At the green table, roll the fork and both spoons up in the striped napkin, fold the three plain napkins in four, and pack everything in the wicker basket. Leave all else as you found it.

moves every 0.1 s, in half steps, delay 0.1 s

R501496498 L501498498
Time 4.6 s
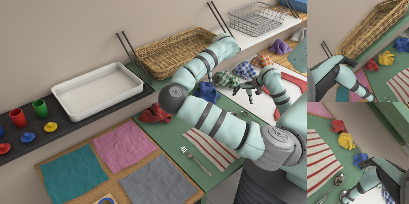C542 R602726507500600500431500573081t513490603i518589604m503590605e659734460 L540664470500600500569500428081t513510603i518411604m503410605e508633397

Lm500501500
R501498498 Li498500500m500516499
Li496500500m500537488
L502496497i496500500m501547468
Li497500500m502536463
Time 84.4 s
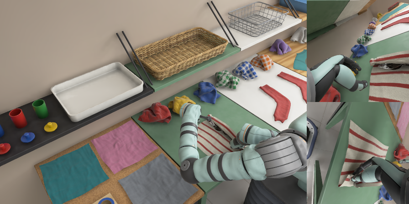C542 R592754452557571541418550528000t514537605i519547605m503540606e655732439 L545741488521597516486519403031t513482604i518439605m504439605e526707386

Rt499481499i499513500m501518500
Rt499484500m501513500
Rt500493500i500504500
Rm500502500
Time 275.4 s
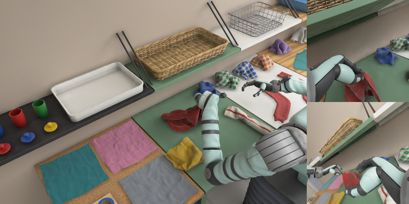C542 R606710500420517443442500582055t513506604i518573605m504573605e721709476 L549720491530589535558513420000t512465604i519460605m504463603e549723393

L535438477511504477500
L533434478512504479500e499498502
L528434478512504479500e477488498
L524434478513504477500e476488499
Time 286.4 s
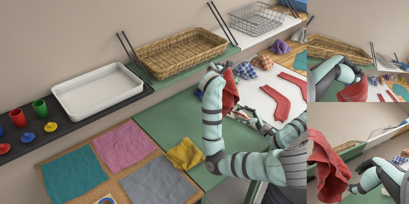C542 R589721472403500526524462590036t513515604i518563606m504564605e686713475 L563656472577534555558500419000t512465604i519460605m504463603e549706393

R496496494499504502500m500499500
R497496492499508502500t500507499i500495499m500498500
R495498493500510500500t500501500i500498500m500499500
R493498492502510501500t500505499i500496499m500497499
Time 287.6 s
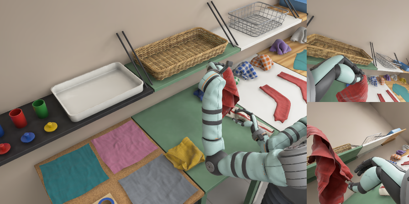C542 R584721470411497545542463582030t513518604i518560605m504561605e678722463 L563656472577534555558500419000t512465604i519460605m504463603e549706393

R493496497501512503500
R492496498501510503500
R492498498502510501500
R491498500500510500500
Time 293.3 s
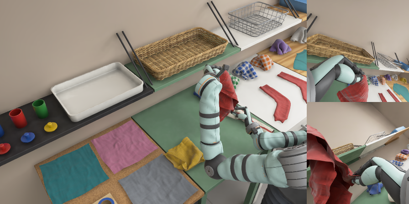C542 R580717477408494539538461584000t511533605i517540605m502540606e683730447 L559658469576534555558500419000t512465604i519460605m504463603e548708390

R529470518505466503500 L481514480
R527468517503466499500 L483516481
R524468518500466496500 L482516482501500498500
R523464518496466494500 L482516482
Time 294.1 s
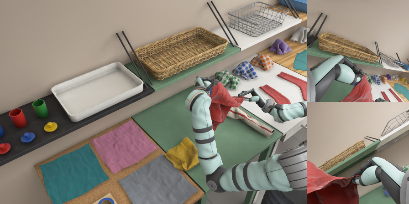C542 R591702485401500484485463592000t511533605i517540605m502540606e710702481 L549667461577531555558500419000t512465604i519460605m504463603e549715379

R517458515493466492500 L484520483502500496500
R514458513493466492500 L487520485502500496500
R513458511495466491500 L488522488504500497500
R509456509495466491500 L492522489504500497500
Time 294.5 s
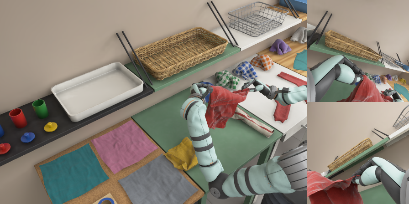C542 R595694487409505459460469586000t511534605i517540605m502540606e716688487 L546672458578528556558500419000t512465604i519460605m504463603e551719375

R501458503496470489500e502474510 L496522494502500496500
R495462496502482481500e497538483 L500520496502500496500
R497464496509496476500e490586462 L500520496504500497500
R504462497513504473500e482556478 L502520496504500497500
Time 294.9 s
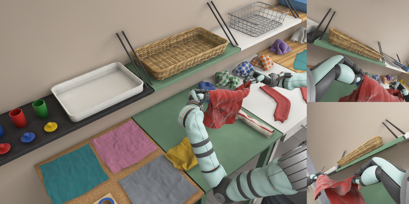C542 R595686488419516444442475577000t511534605i517540605m502540606e716694483 L545677457579525556558500419000t512465604i519460605m504463603e556722373

R501458498517506470500e480500508 L502522496502500496500
R494456495517504468500 L501524498502500496500
R491458491517504468500 L503524499502500496500
R491460491517504468500 L504524497504500495500e516512485
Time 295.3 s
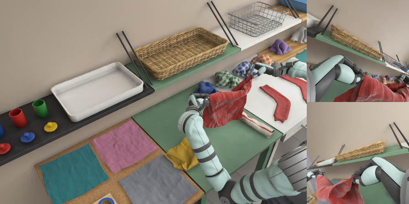C542 R595679488422537450440478577000t511534605i517540605m502540606e713692486 L545682457579522557558500419000t512465604i519460605m504463603e559724372

R489458490517502470500 L504524497504500495500e511510481
R486458487517502470500 L504526497502500496500e506510478
R485458486517504468500 L506526496502500496500e503508475
R482458487517504468500 L508526497504500495500e510508480
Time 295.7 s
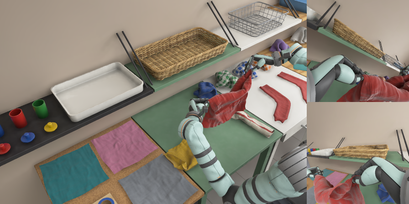C542 R592670486434563459437483576000t511534605i517540605m502540606e703673496 L546689457580518557558500419000t512465604i519460605m504463603e562727367

R480458486517502468500 L507526499504500495500e512508484
R477460482517502468500 L509528500502500496500e507506481
R476460482519504469500 L509528500502500496500e509506482
R475460479519504469500 L511528501504500495500t503481492e511508486
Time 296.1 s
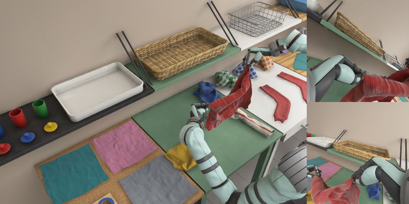C542 R588664484448580468435488575000t511535605i517540605m502540606e693660499 L548695457580514558558500419000t512465604i519460605m504463603e564729363

R471460477517502470500 L513528502504500495500e509506482
R471462477516502472500 L514526502e508504488
R475466479516504477500 L512524503501500498500
R481474484511502481500 L510516503502500496500m500504498
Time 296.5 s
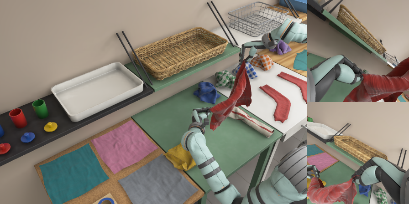C542 R582655480470594482435493576000t511535605i517540605m502541606e674640496 L550702458581510558558500419000t512464604i519460605m504463603e568731359

R487482489508502488500 L508508502e501502494
R495490493 L506504501e495498493
R499496497501500498500 Le496498498
R503496499
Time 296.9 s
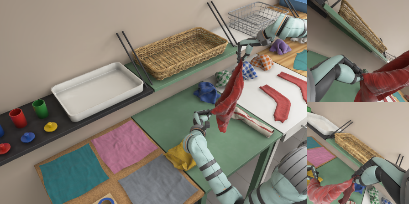C542 R579653478477596487435494576000t511535605i517540605m502541606e670636494 L551704458581509558558500419000t512464604i519460605m504464603e568731358

hold
L501496498
hold
hold
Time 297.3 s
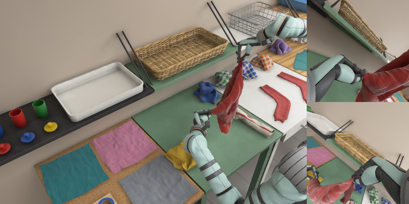C542 R579652478477597487435495576000t511535605i517540605m502541606e670636494 L551704458581509558558500419000t512464604i519460605m504464603e568731358

Lt503483493i497511495m500502499
Lt502494497i498502499m500493501
Lt501510500i499487501m499482503
Lt502518500i500482501m500482501
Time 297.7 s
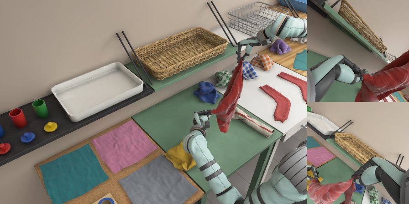C542 R579652478477597487435495576000t511535605i517540605m502541606e670636494 L551704458581509558558500419000t511464604i518459605m503460604e568731358

Lt502520501i500478500m500484501
Lt501513500i500488499m501490499
Lt500505500i500496499m501494500
hold
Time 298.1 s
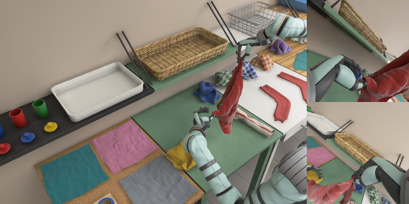C542 R579652478477597487435495576000t511535605i517540605m502541606e670636494 L551704458581509558558500419029t513482604i518439605m503442605e568731358

Lt500499500
hold
hold
hold
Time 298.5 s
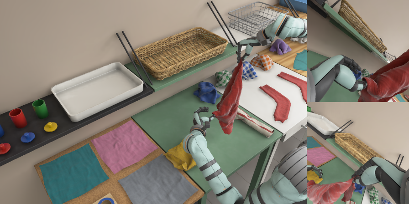C542 R579652478477597487435495576000t511535605i517540605m502541606e670636494 L551704458581509558558500419031t513482604i518439605m504439605e568731358

hold
hold
hold
hold
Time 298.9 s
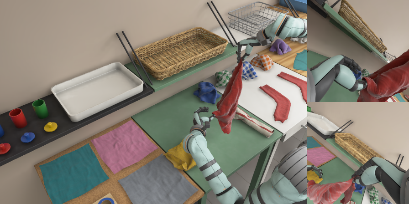C542 R579653478477597487435495576000t511535605i517540605m502541606e670636494 L551704458581509558558500419030t513482604i518439605m504439605e568731358

L503496499
L504496500
hold
hold
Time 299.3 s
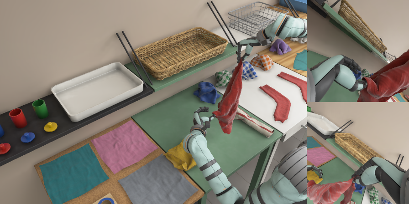C542 R579652478477597487435495576000t511535605i517540605m502541606e670636494 L552704458581509558558500419030t513482604i518439605m504439605e568731358

L500498496
L495500491503498499500
L490500484
L485504475502494496500
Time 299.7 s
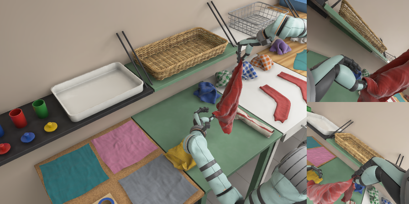C542 R579653478477597487435495576000t511535605i517540605m502541606e670636494 L551705457581508559559500419030t513482604i518439605m504439605e568731357

L486508469503490495500
L500508471504488495500
L514510476504486497500e538512472
L525510476504484497500e541510462
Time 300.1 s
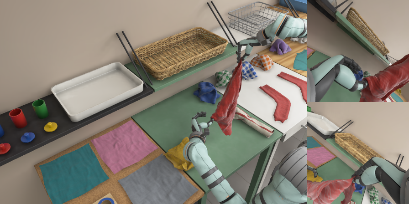C542 R579653478477597487435495576000t511535605i517540605m502541606e670636494 L549706452577505564564500423030t513482604i518439605m504439605e573733352

L532510475504484495500e543508456
L527506480504486495500e535504464
L520504485504492497500e523502476
L512502493
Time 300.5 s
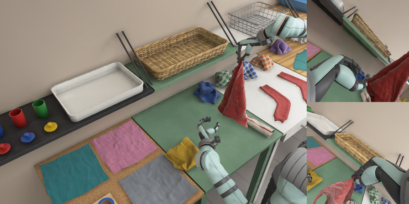C542 R579652478477597487435495576000t511535605i517540605m502541606e670636494 L554709447568500573573500432030t513482604i518439605m504439605e583734342

L504500497500500500500
hold
hold
L503496499
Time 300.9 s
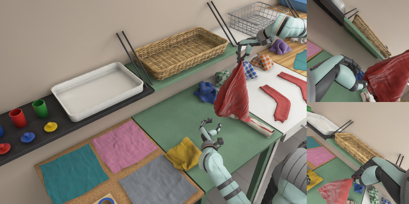C542 R579653478477597487435495576000t511535605i517540605m502541606e670636494 L555710447568500574574500432030t513482604i518439605m504439605e583734342

hold
hold
hold
hold
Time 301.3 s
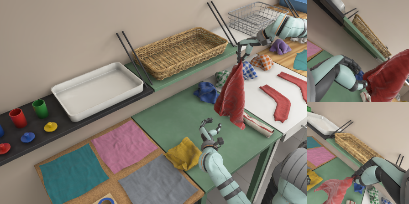C542 R579652478477597487435495576000t511535605i517540605m502541606e670636494 L555709447568500573573500432030t513482604i518439605m504439605e583734342

hold
hold
hold
hold
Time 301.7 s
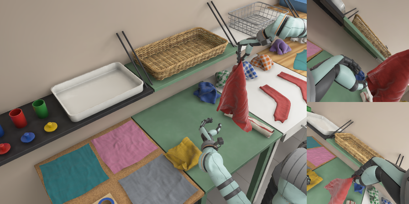C542 R579653478477597487435495576000t511535605i517540605m502541606e670636494 L555709447568500573573500432030t513482604i518439605m504439605e583734342

hold
hold
hold
hold
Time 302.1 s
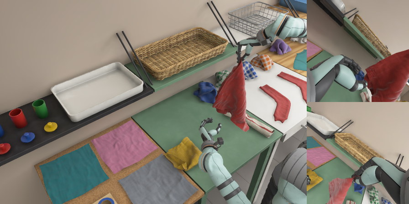C542 R579652478477597487435495576000t511535605i517540605m502541606e670636494 L555709447568500573573500432030t513482604i518439605m504439605e583734342

hold
hold
hold
hold
